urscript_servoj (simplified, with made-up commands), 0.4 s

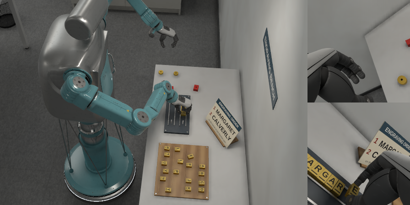R joints 64 12 -92 84 21 -74 86, 513 -4 854, 3 0 -100, 100 -1 3, 12, tips 15 28 124, 15 63 125, 6 45 62. L joints 85 86 -100 131 39 -62 76, 407 369 979, 0 -1 -100, -97 -24 0, 35, tips 15 -22 124, 24 -72 125, 6 -72 125. Torso joints 363. Base. Camera 458 -1265 2446, -5 64 -77, 100 8 0
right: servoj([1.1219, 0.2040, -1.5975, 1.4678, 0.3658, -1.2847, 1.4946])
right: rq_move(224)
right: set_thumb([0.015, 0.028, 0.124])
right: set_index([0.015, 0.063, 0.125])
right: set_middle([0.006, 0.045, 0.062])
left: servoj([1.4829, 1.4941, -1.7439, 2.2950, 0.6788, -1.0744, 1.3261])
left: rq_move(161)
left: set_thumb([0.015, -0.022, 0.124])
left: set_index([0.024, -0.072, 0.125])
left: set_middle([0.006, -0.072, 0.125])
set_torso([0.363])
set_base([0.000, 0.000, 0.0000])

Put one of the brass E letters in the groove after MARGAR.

right: servoj([1.1150, 0.2004, -1.5996, 1.4594, 0.3573, -1.2766, 1.4984])
right: rq_move(255)
right: set_thumb([0.016, 0.041, 0.121])
right: set_index([0.017, 0.051, 0.122])
left: servoj([1.4829, 1.4946, -1.7440, 2.2950, 0.6787, -1.0736, 1.3261])
left: rq_move(160)
left: set_index([0.023, -0.072, 0.125])
left: set_middle([0.006, -0.073, 0.125])
